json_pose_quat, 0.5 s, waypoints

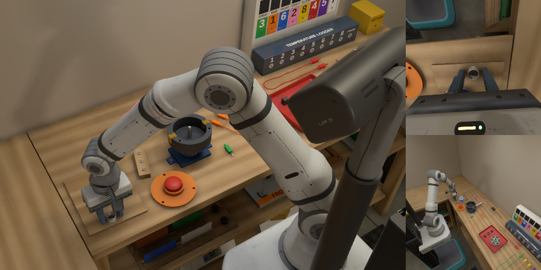R 409 369 875, 1 0 -100, 1 100 0, 38. Base. Camera -334 593 1920, 59 -39 -71, -53 -84 2
{"arm": {"position": [0.409, 0.369, 0.875], "rotation": [0.003, 0.003, 1.000, 0.000], "gripper": 0.038}, "base": [0.000, 0.000, 0.000]}

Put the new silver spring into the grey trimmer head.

{"arm": {"position": [0.408, 0.369, 0.874], "gripper": 0.000}}
